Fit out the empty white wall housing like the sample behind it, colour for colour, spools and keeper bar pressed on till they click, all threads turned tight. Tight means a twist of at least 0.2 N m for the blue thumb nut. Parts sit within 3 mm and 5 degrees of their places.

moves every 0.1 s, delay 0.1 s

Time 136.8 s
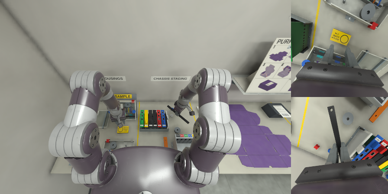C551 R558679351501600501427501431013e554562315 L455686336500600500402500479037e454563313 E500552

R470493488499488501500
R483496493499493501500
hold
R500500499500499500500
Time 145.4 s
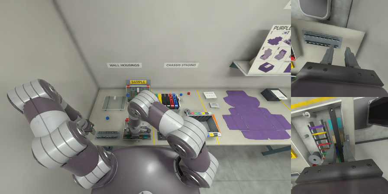C551 R484703317500600501501501400026e501580304 L406686317500600500400500499037e420563300 E500552

R524482510500508500500
R537482516500512500538
R545486521500515500500
R549490523500516500500
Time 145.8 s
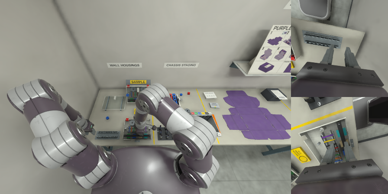C551 R495696323500600501488501401047e509573307 L406686317500600500400500499037e420563300 E500552

R551491523500516499500
R551491523500516499500
R551490524500517499500
R551491523500517499500
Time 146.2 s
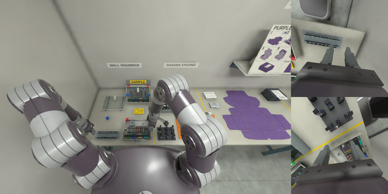C551 R516692334500600500464500407064e524569314 L406686317500600500400500499037e420563300 E500552

R551491523501517499500
R551490523501517499500
R551490523500517499500
R551491524500516499500
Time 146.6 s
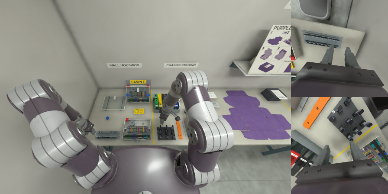C551 R537688344499600500441500419064e540567318 L406686317500600500400500499037e420563300 E500552

R551491523500516499500
R551491523500517499500
R551491523500517499500
R551493524500517499500
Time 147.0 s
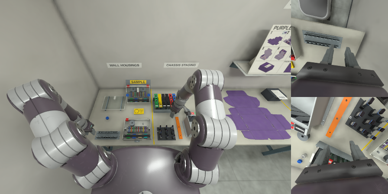C551 R559684355499600500423499436064e554567320 L406686317500600500400500499037e420563300 E500552

R551495524500517498500
R551498523501516498500
R550501523501516499500
R543514520500515499500
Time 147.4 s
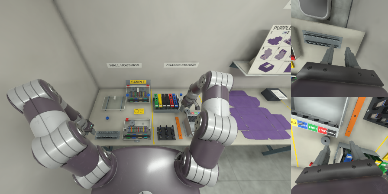C551 R580683366500600500410500457064e566572323 L406686317500600500400500499037e420563300 E500552

R532533515500511499500
R522541510501507499500
R515535506501505499500
R510522503501503499500
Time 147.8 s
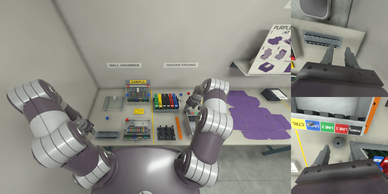C551 R592696373499600499404499471064e575586328 L405686317500600500400500499037e419563299 E500552

R504510501
R501502500
hold
R500500500500501500500
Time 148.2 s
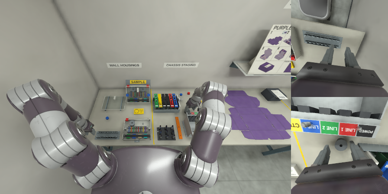C551 R594700374500600500404500472064e577592330 L405686317500600500400500499037e420563300 E500552

hold
hold
hold
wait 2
R497504503501500500500
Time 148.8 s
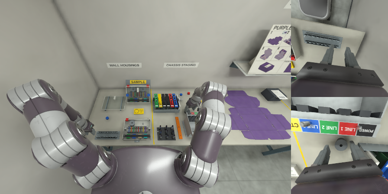C551 R594700374500600500404500473064e577592330 L405686317500600500400500499037e420563299 E500552

R494510507
R495513506
R498514501
R500513499
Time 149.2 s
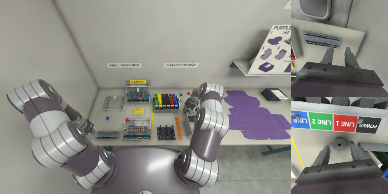C551 R593704376500600500404500473064e577596332 L405686317500600500400500499037e420563299 E500552

R501511498
R501506499
hold
hold
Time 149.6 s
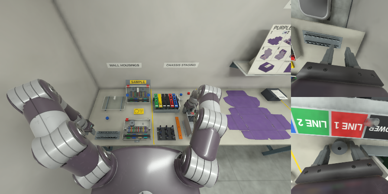C551 R593709376500600500404500473064e577600333 L405686317500600500400500499037e420563299 E500552

R499499499500500500472
hold
hold
hold
